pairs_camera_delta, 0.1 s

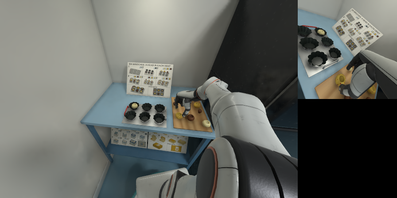R 219 78 693, -1 78 63, -33 -60 73, 40, tips 21 24 176, 21 109 178, 9 62 105, -14 57 94, -30 55 84. Base. Head -10 39. Camera 1441, 0 -78 -63

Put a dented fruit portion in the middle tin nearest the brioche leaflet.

position x=+0 y=+18 z=+13 rotation rx=+0.0 ry=+0.3 rz=-0.4 grip=+1 thumb thumb_x=+0 thumb_y=+0 thumb_z=+0 middle middle_x=+0 middle_y=+0 middle_z=+0 ring ring_x=+0 ring_y=+0 ring_z=+0 little little_x=+0 little_y=+1 little_z=-1
